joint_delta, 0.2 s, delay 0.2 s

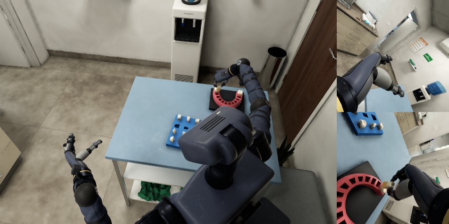R joints 45 60 -16 43 85 -77 -97, 553 -645 979, 24 -25 -94, 58 81 -7, 11, tips 16 28 124, 16 63 125, 7 45 62, -10 43 56, -22 41 51. L joints 11 18 15 139 40 -66 87, 511 217 1228, 58 -81 -5, -81 -58 5, 96, tips 15 12 123, 21 -106 124, 4 -106 125, -13 -107 122, -28 -104 102. Torso joints 765. Base. Camera -101 321 1997, 50 -43 -75, -64 -77 1

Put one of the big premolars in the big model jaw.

R493485508469509512471489t502518494i503482493m500500500r500500500l501500500 B500500500
